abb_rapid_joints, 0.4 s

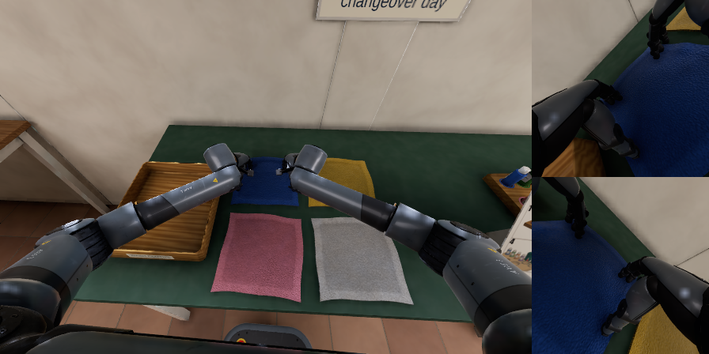R joints 44 32 -62 84 24 -55 54, 647 -50 19, 1 0 -100, 97 23 1, 92, tips 17 -8 123, 28 99 125, 6 101 124, -17 100 121. L joints 34 39 -53 91 24 -55 48, 635 128 17, 1 0 -100, -98 19 -1, 93, tips 17 8 123, 28 -100 125, 6 -103 124, -17 -100 121. Torso joints 698. Base. Head 4 50. Camera 126 6 629, 64 5 -77, 7 -100 0
T_ROB_R: MoveAbsJ [43.8,32.0,-62.3,84.2,24.1,-55.0,54.3], vmax, fine, tool0;
T_ROB_R: g_MoveTo 92.0;
T_ROB_R: Set_thumb [16.5,-8.1,123.3];
T_ROB_R: Set_index [28.4,99.3,124.7];
T_ROB_R: Set_middle [5.6,101.5,124.5];
T_ROB_R: Set_ring [-17.3,99.8,120.7];
T_ROB_L: MoveAbsJ [34.3,39.2,-53.1,91.2,24.1,-55.3,47.9], vmax, fine, tool0;
T_ROB_L: g_MoveTo 93.2;
T_ROB_L: Set_thumb [16.8,8.1,123.0];
T_ROB_L: Set_index [28.4,-99.8,124.7];
T_ROB_L: Set_middle [5.6,-103.5,123.9];
T_ROB_L: Set_ring [-17.4,-100.0,121.1];
Set_torso [698.5];
Set_base [0.0,0.0,0.0];
Set_head [4.1,50.0];

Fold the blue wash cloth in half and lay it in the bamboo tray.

T_ROB_R: MoveAbsJ [43.9,31.8,-62.3,83.5,24.3,-54.7,54.1], vmax, fine, tool0;
T_ROB_R: g_MoveTo 42.3;
T_ROB_R: Set_thumb [18.1,27.3,124.4];
T_ROB_R: Set_index [27.3,81.2,127.4];
T_ROB_R: Set_middle [5.6,91.4,125.8];
T_ROB_R: Set_ring [-17.3,94.8,120.7];
T_ROB_L: MoveAbsJ [34.5,38.9,-53.3,90.4,24.6,-55.1,47.6], vmax, fine, tool0;
T_ROB_L: g_MoveTo 57.7;
T_ROB_L: Set_thumb [17.9,-20.2,125.0];
T_ROB_L: Set_index [27.4,-84.4,126.7];
T_ROB_L: Set_middle [5.6,-93.8,125.2];
T_ROB_L: Set_ring [-17.3,-95.0,121.2];
Set_base [-0.1,0.0,0.0];
Set_head [4.2,50.0];
